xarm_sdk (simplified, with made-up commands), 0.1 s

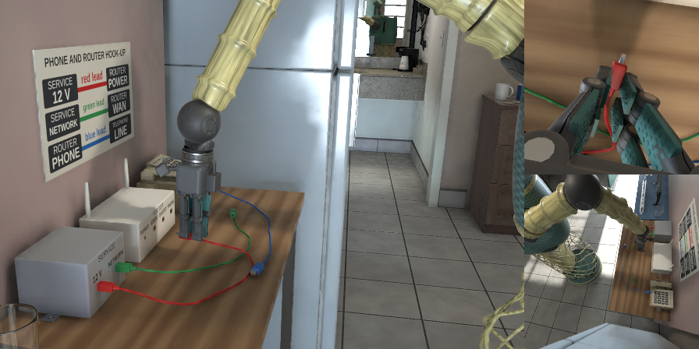R 770 -220 63, 6 -1 -100, -39 -92 -1, 13. Base. Camera 703 844 490, -7 -96 -28, -100 6 2
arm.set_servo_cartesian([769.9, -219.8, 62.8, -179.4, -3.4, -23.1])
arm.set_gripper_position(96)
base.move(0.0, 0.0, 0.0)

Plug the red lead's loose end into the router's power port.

arm.set_servo_cartesian([796.9, -211.3, 62.5, -180.4, -0.5, -13.6])
arm.set_gripper_position(0)
